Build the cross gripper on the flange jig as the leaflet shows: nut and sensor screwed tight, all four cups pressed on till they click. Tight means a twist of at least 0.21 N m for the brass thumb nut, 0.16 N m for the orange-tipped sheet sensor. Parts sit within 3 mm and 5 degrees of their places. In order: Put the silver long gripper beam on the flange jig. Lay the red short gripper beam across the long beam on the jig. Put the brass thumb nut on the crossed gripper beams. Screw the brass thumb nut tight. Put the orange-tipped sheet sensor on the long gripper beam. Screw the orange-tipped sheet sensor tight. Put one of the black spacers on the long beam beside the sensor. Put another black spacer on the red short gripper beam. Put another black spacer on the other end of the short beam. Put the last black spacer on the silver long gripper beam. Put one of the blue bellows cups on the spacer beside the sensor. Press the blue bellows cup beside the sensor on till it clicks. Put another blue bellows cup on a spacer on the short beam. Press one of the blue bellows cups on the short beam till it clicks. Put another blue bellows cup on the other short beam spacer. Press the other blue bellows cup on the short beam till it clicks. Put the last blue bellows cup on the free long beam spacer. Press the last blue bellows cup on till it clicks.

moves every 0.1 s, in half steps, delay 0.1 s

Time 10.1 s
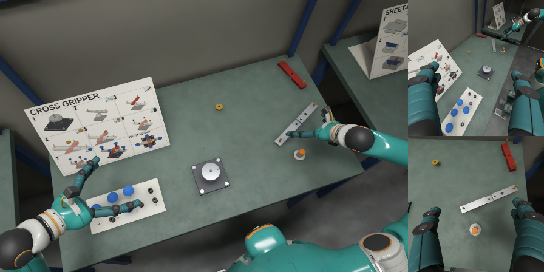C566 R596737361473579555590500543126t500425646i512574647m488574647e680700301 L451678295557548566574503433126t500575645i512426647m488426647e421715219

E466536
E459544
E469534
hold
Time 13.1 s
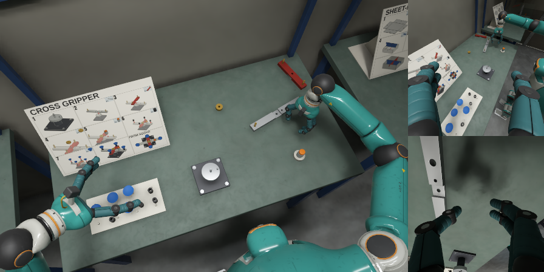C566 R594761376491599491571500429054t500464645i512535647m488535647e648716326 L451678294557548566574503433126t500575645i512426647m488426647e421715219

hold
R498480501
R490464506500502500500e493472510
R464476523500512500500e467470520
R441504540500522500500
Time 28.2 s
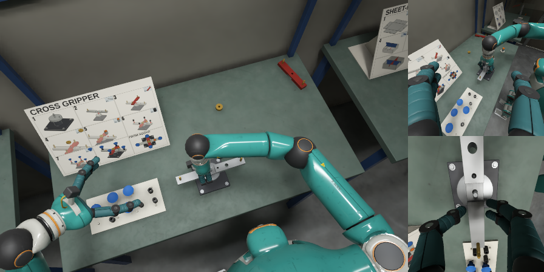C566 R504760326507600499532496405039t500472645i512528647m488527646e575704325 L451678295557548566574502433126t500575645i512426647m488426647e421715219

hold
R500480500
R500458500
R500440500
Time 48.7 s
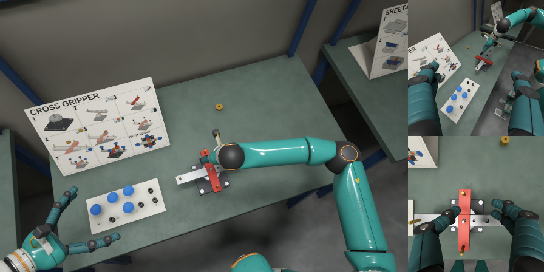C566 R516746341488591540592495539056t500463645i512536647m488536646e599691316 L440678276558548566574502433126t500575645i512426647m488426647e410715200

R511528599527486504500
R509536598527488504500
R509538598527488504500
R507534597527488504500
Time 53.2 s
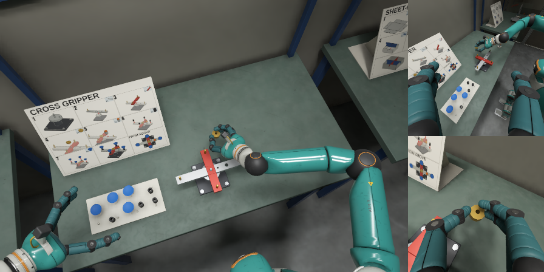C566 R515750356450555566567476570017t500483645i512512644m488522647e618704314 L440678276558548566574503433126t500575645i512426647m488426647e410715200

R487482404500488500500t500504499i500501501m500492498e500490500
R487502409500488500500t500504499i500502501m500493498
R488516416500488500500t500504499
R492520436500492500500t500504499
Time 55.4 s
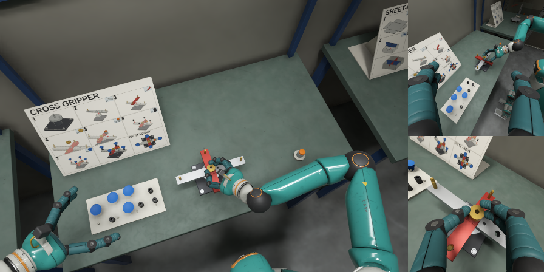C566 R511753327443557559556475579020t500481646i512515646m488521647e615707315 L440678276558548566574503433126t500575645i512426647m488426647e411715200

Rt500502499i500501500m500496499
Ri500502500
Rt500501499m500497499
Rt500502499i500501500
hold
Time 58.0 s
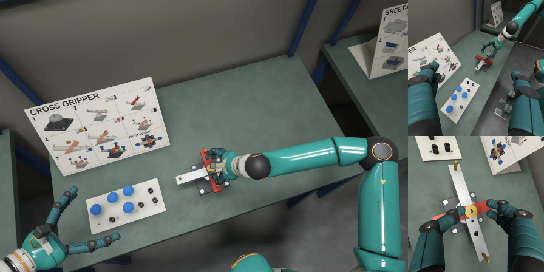C566 R512746328454586523484466593038t500472646i512526646m488527647e610675313 L440678276558548566574503433126t500575645i512426647m488426647e410715200

R497500501495436451500
R496500500496434449500
R495502497495436451500
R495502497497448461500
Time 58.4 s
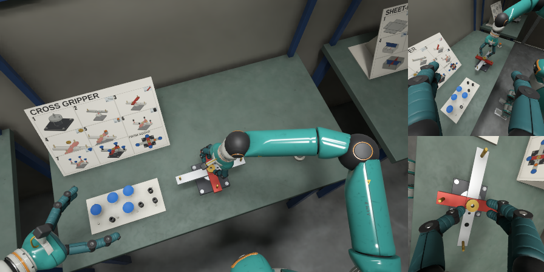C566 R512746328482598503433485573038t500472646i512526646m488527647e592675313 L440678276557548566574503433126t500575645i512426647m488426647e410715200

R498502499499464470500
R502502501499480484500
R502500501501492494500
hold
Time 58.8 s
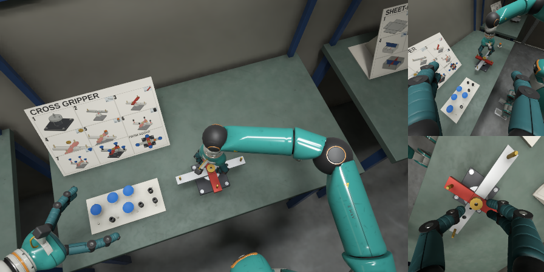C566 R512746328500600500417500555038t500472646i512526646m488527647e584676311 L440678276558548566574503433126t500575645i512426647m488426647e410715200

hold
hold
hold
hold
R502512501t500502499m500498499
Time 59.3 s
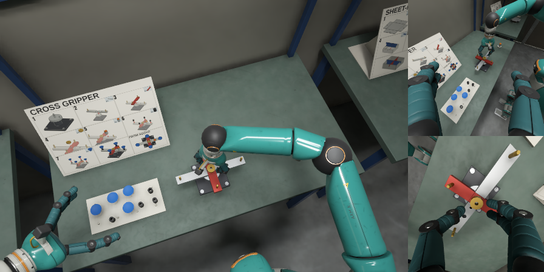C566 R512746328500600500416500555038t500472646i512526646m488527647e584676311 L440678276558548566574503433126t500575645i512426647m488426647e410715200

R503524504t500507498i500496499m500494498
R503532504t500502499i500499500m500498499
R502532501t500507498i500495499m500495499
R500528500t500499501i500500501m500501501
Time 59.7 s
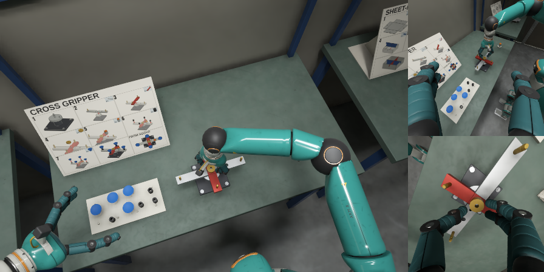C566 R512752328500600500416500555032t500476644i512525646m488524645e584678312 L440678276558548566574502433126t500575645i512426647m488426647e410715200

R500520500t500503500i500498500m500498500
R500512500t500497502i500501501m500502501
hold
hold
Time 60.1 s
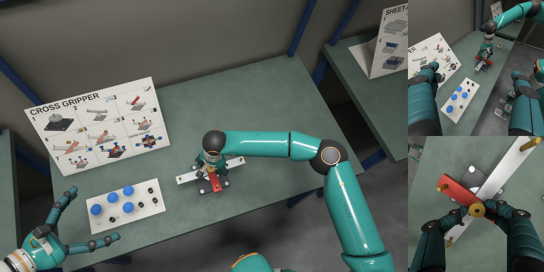C566 R512755328500600500416500555030t500476645i512524646m488523646e584681312 L440678276558548566574503433126t500575645i512426647m488426647e410715200

hold
Rt500505500i500495500m500496500
R500500500500502500500
R500500500500504500500t500506500i500495500m500495500
R500500500500506500500t500505500i500495500m500495500
R500500500500512500500t500501500i500500499m500496500
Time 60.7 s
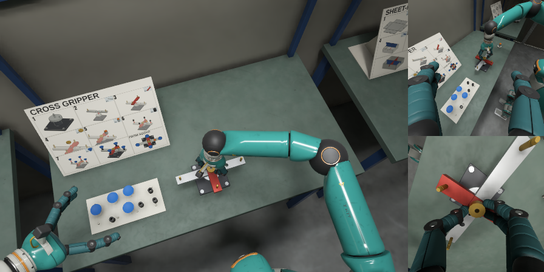C566 R512755328500600500417500556024t500480646i512521647m488520646e584681312 L440678276558548566574503433126t500575645i512426647m488426647e410715200

R500500500499524502500m500495500
R500500500499558502500t500505498i500496499m500498499
R499500497498592499500t500511496i500492498m500495498e494484495
R497500496498606499500t500513495i500490497m500494497
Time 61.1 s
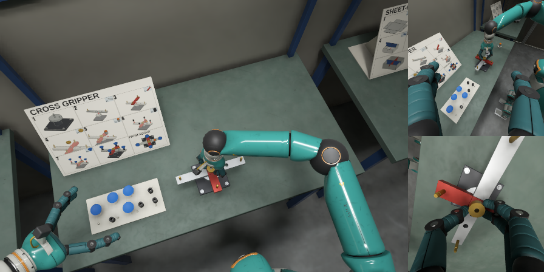C566 R513755328500600500440500580022t500480646i512520646m488518647e583679312 L440678276558548566574502433126t500575645i512426647m488426647e410715200

R496500498499610502500t500513495i500490497
R496500500499610502500t500514495i500488497m500492497
R496498500499610502500t500515494i500488496m500492497
R495498502500610500500t500516494i500487496m500491497e491480491
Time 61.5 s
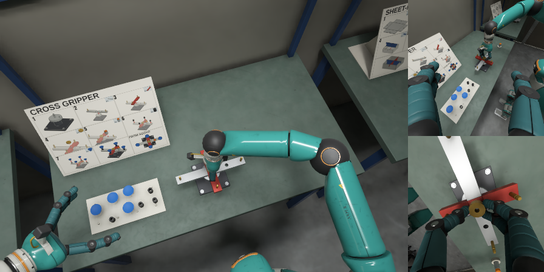C566 R512756328500600500519500598020t500482645i512520646m488517646e582676311 L440678276558548566574503433126t500575645i512426647m488426647e410715200

R496498503500610500500
R496498503499610502500
R496500503499610502500e491480491
R497500505499610502500
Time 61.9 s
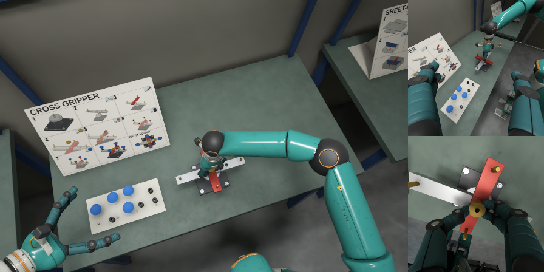C566 R512756328500600500586500551019t500482645i512520646m488517646e580672309 L440678276558548566574503433126t500575645i512426647m488426647e410715200

R497498505500610500500
R500498504500610500500
R500498504499612502500
R500500504499610502500e487478487
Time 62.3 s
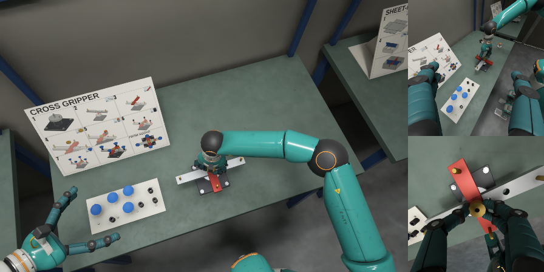C566 R511756328500600500596500471019t500482645i512520646m488517646e578669307 L440678276558548566574502433126t500575645i512426647m488426647e410715200

R501500503499610502500
R503500504500610500500
R504500502498610499500
R502498501497610501500
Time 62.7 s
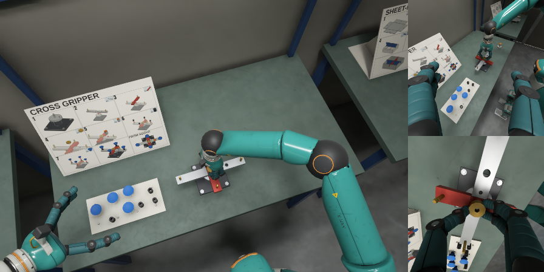C566 R512756329500600500542500409019t500482645i512520646m488517646e574664304 L440678276558548566574503433126t500575645i512426647m488426647e410715200

R503500499499610502500e483476480
R503500499499612502500
R502500496498610499500
R502500496498610499500
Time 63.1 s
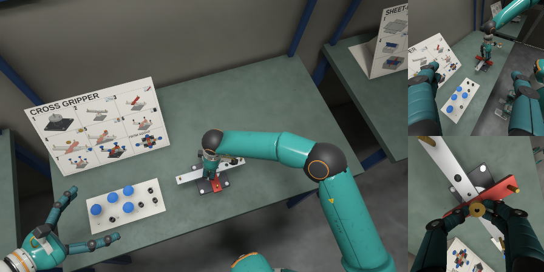C566 R512756329500600500460500408019t500482645i512520646m488517646e570660300 L440678276558548566574503433126t500575645i512426647m488426647e411715200

R502500496499610502500e493490492
R500500496499610502500e501496498
R500500496497602501500
R498500495497564501500
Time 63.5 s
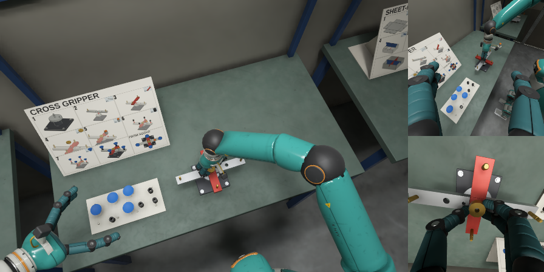C566 R513756329500600500409500459019t500482645i512520646m488517646e569659299 L440678276558548566574502433126t500575645i512426647m488426647e411715200

R498500495500522500500
hold
hold
R497500496500496500500t500512495i500490497m500493498
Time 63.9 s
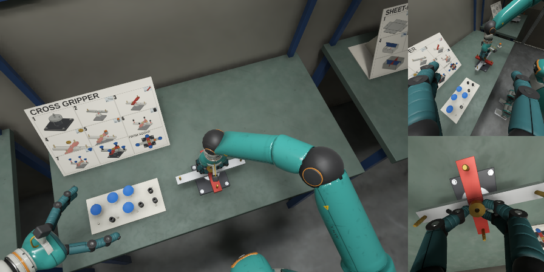C566 R513756329500600500401500487019t500482645i512520646m488517646e568657297 L440678276558548566574502433126t500575645i512426647m488426647e411715200

R498500495500490500500t500504498i500497499m500498499
R500500496500472500500t500499500i500501500m500501500
R499500497500450500500t500498500i500502500m500502500
R499500497500420500500t500497500i500503500m500504500
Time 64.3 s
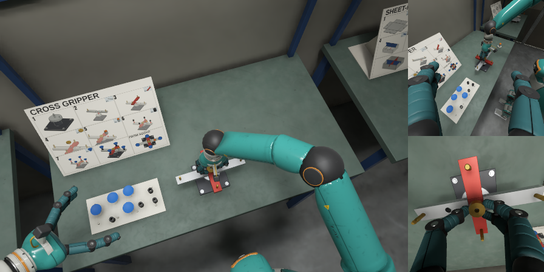C566 R513756329500600500404500473022t500480646i512521647m488518646e569658298 L440678276558548566574503433126t500575645i512426647m488426647e411715200

R498500499501398498500t500496500i500504500m500505500
R500500500501388498500t500495500i500503500m500506500
R499500502500386500500t500495499
R499500502501386498500t500498499m500502500
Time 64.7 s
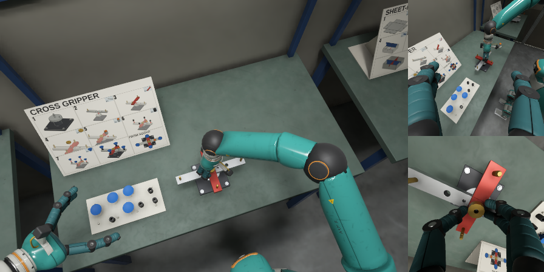C566 R512756329500600500450500413032t500475646i512524647m488523646e574663303 L440678276558548566574503433126t500575645i512426647m488426647e411715200

R499500502503386499500
R498500499502388501500t500501500
R498500499500388500500
R498500499501386498500
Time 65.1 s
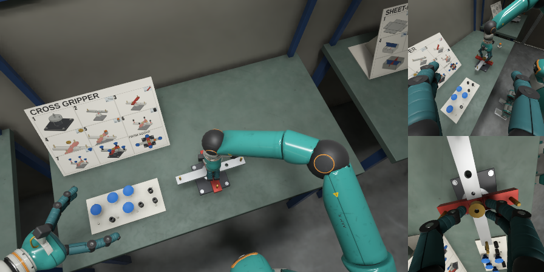C566 R512756329500600500523500403034t500474645i512524647m488524646e577667306 L440678276558548566574503433126t500575645i512426647m488426647e411715200

R498502499503386499500
R499500497502388501500e509514509
R501500498501388498500
R501500498501386498500
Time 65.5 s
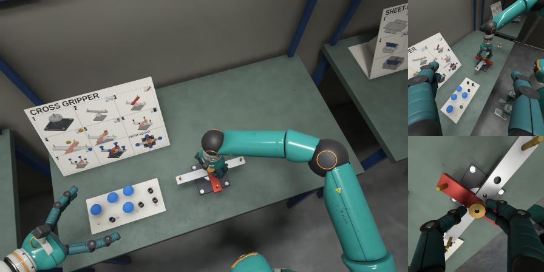C566 R512756328500600500589500455033t500474645i512524646m488524646e579671308 L440678276558548566574502433126t500575645i512426647m488426647e411715200

R501500498500386500500
R501500498502386501500
R501500498503388499500e506512505
R500500500501386498500
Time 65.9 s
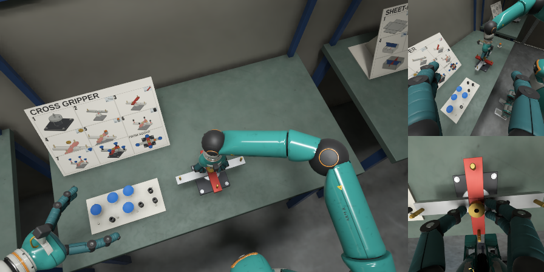C566 R512756328500600500592500539033t500474645i512524647m488524646e582675310 L440678276558548566574503433126t500575645i512426647m488426647e410715200

R501500498501386498500
R503500499500388500500
R502500501500388500500e507510504
R502502501500386500500
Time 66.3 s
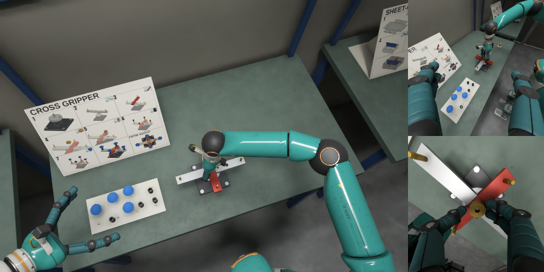C566 R512756328500600500521500598033t500474645i512524647m488524646e583679312 L440678276558548566574503433126t500575645i512426647m488426647e410715200

R500500500501386498500
R502500501503386499500
R500500500502394501500
R502500501500434500500
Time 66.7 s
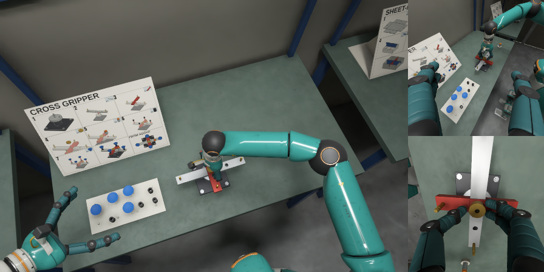C566 R512755328500600500447500585033t500474645i512524647m488524646e584682312 L440678276558548566574503433126t500575645i512426647m488426647e410715200

hold
hold
R498500499500500500500
hold
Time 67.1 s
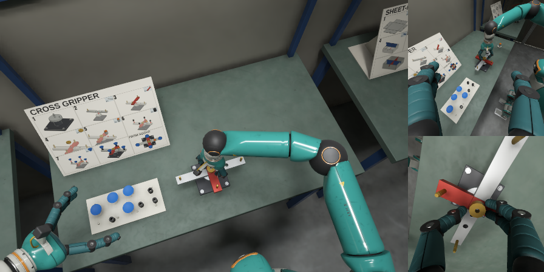C566 R512755328500600500425500566033t500474645i512524647m488524646e584683313 L440678276558548566574503433126t500575645i512426647m488426647e410715200

R500500500t500503500i500496500m500497500
Rt500504500i500495500m500496500
R500500500500502500500
R500500500500504500500t500504500i500495500m500496500
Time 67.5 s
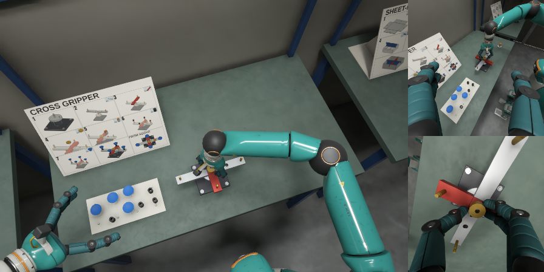C566 R512756328500600500425500566027t500477645i512521647m488522646e584683313 L440678276558548566574503433126t500575645i512426647m488426647e410715200

R500500500500506500500t500504500i500495500m500496500
R500500500500512500500t500504500i500499500
R500500500500524500500t500501500i500498499m500499500
R500500500500560500500t500507497i500494497m500495498e496488496
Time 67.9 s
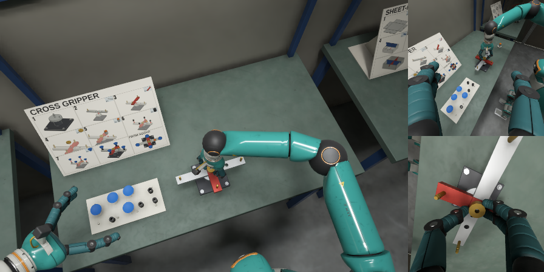C566 R512755328500600500431500572023t500479646i512519647m488520647e584683313 L440678276558548566574503433126t500575645i512426647m488426647e410715200

R500500500500596500500t500513495i500489496m500491497
R500500500497612501500t500514494i500488496m500489496
R500500500497616501500t500514495
R500500500500618500500m500489497e494480495
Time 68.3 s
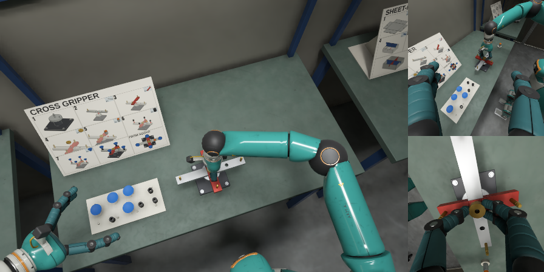C566 R512756328500600500495500600021t500481645i512518646m488519646e583680312 L440678276558548566574503433126t500575645i512426647m488426647e411715200

R500500500500618500500
R500498500499616502500
R500498500499616502500
R500500500497616501500e490480493
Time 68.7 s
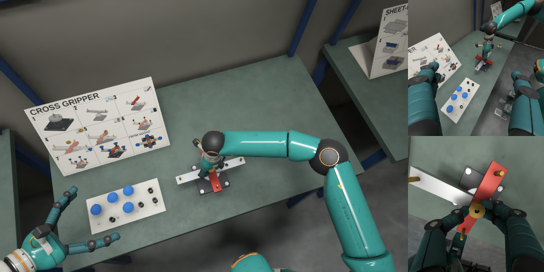C566 R512756328500600500581500558020t500481645i512517646m488519646e582676311 L440678276558548566574502433126t500575645i512426647m488426647e410715200

R500500500497616501500
R500498500500616500500
R500498500500616500500
R500498500499616502500
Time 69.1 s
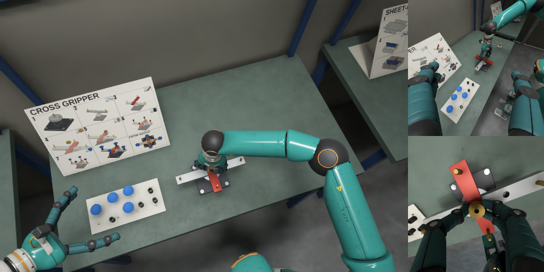C566 R512756328500600500599500485020t500480645i512517646m488518646e580673309 L440678276558548566574502433126t500575645i512426647m488426647e410715200

R500498500499616502500e490478488
R500500500497616501500
R500498500497616501500
R500498500499616502500
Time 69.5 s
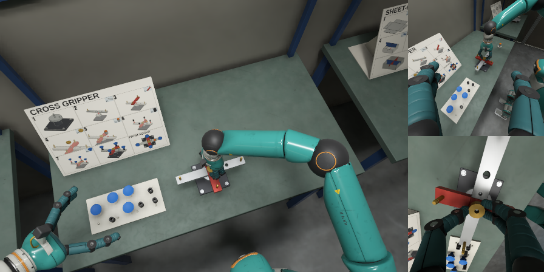C566 R512756329500600500542500409020t500480645i512517646m488519646e578668307 L440678276558548566574503433126t500575645i512426647m488426647e411715200

R500498500500616500500e484474483
R500498500500616500500
R500498500499616502500i500491497m500489496
R500498500499616502500
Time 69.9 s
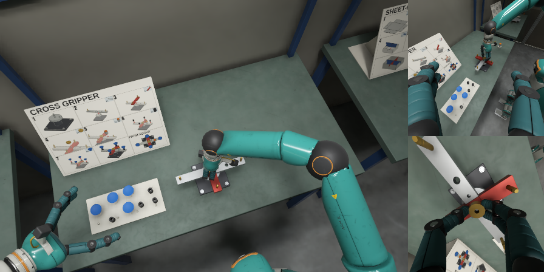C566 R512756329500600500456500410020t500481645i512517646m488519646e574663303 L440678276558548566574503433126t500575645i512426647m488426647e411715200

R501498498497616501500
R501498498497616501500
R500498500500608500500e474478476
R500498500500568500500
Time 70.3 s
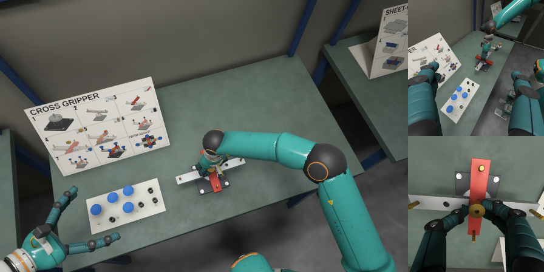C566 R513756328500600500403500475020t500481645i512517646m488519646e570659299 L440678276558548566574503433126t500575645i512426647m488426647e411715200

hold
hold
R500498500500500500500
hold
Rt500511496i500493498m500492497
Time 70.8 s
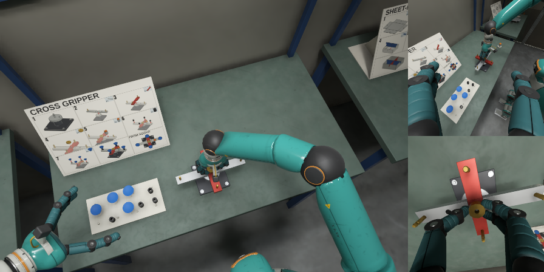C566 R513756328500600500401500485020t500481645i512517646m488519646e569658298 L440678276558548566574503433126t500575645i512426647m488426647e411715200

R500498500500498500500t500504499i500498499m500497499
R499498502500492500500t500499500i500501500m500501500
R499498502500474500500t500498500i500502500m500502500
R499500502500452500500t500497500i500503500m500503500
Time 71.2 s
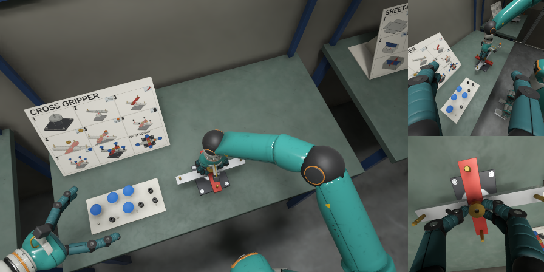C566 R513756329500600500402500479023t500479646i512519646m488520646e569658298 L440678276558548566574503433126t500575645i512426647m488426647e411715200

R499500502500422500500t500497500i500503500m500504500
R502502501501398498500
R502502501503390499500
R500502500503388499500
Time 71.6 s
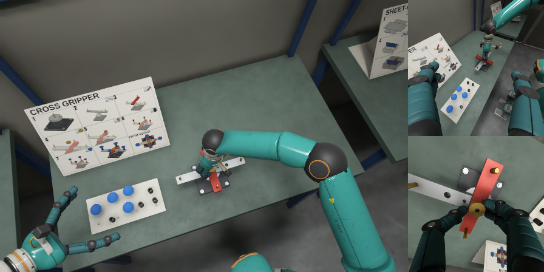C566 R513756329500600500442500419030t500476646i512522647m488523646e574662303 L440678276558548566574502433126t500575645i512426647m488426647e411715200

R498500499501386498500i500502500
R498500499501386498500t500499500
R498500499500388500500m500501500
R498500499500388500500i500501500
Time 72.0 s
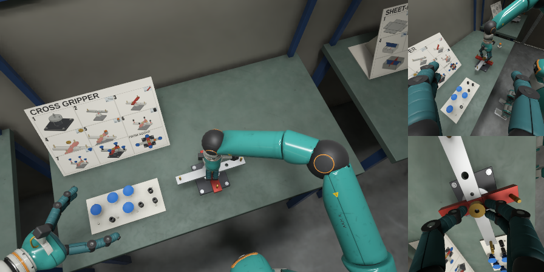C566 R512756329500600500524500403032t500475646i512524647m488524646e577667306 L440678276558548566574502433126t500575645i512426647m488426647e411715200

R498500499503386499500e509514509
R499500497503386499500
R499500497501386498500
R500500500501386498500
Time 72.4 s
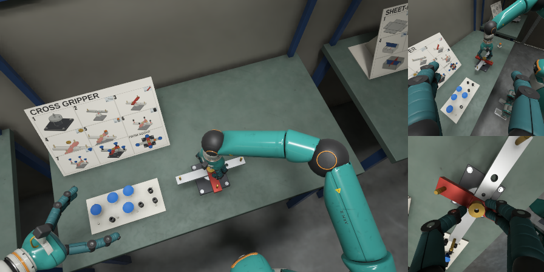C566 R512756328500600500590500456033t500475646i512524647m488525647e579671308 L440678276558548566574502433126t500575645i512426647m488426647e410715200

R500500500500386500500
R501500498500386500500e510514507
R501502498502388501500
R501500498503386499500
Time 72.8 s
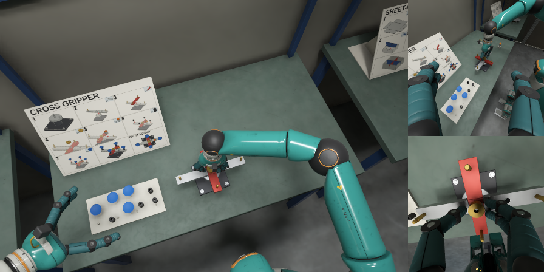C566 R512756328500600500596500529033t500475646i512524647m488525647e581675310 L440678276558548566574502433126t500575645i512426647m488426647e410715200

R503500499501386498500
R503500499501386498500
R502500501500386500500e505510503
R502500501500386500500
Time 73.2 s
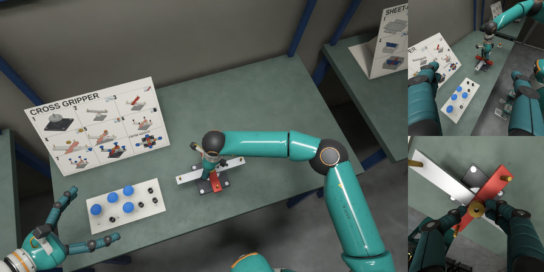C566 R512756328500600500539500592033t500475646i512524647m488525647e583678311 L440678276558548566574503433126t500575645i512426647m488426647e410715200

R500500500500386500500
R500502500501388498500
R502500501503386499500
R502500501502394501500
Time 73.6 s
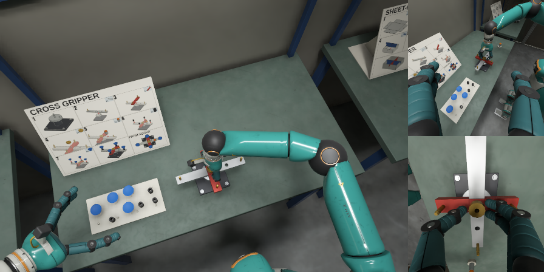C566 R512756328500600500446500584033t500475646i512524647m488525647e584682312 L440678276558548566574502433126t500575645i512426647m488426647e411715200

R502500501500434500500
R500500500
hold
R498500499500500500500
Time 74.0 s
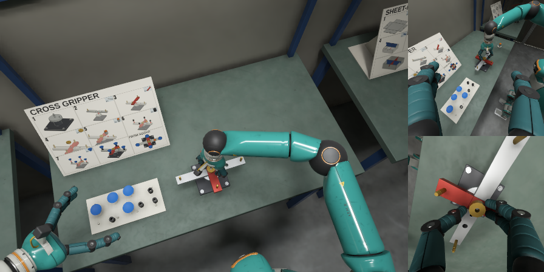C566 R512756328500600500424500565033t500475646i512524647m488525647e585683313 L440678276558548566574503433126t500575645i512426647m488426647e411715200

R500500500
Rt500505500i500496500m500496500
Ri500495500m500495500
R500500500500502500500t500505500i500495500
R500500500500504500500t500505500i500495500m500495500
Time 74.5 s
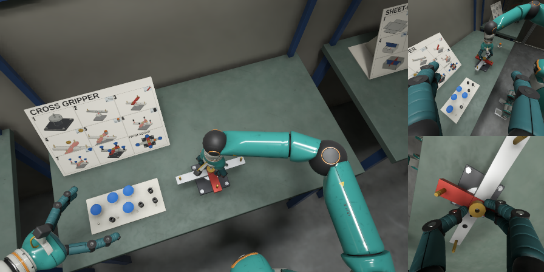C566 R512756328500600500424500565027t500478646i512522647m488522647e585683313 L440678276558548566574503433126t500575645i512426647m488426647e411715200

R500500500500506500500t500505500i500499500m500495500
R500500500500512500500t500501500i500499500m500499500
R500500500500524500500t500506497i500495498m500496498
R498500499500560500500t500512495i500490497m500491497e495486497
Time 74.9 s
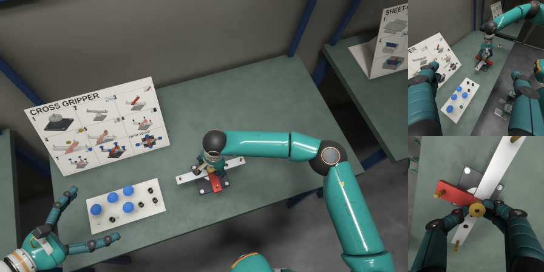C566 R512756328500600500428500569023t500480646i512520647m488520647e585683313 L440678276558548566574503433126t500575645i512426647m488426647e411715200

R498500499500598500500t500515494i500487496m500489496
R500500500499612502500
R500500500499616502500t500515494i500488496m500490497
R500500500497618501500e492484494
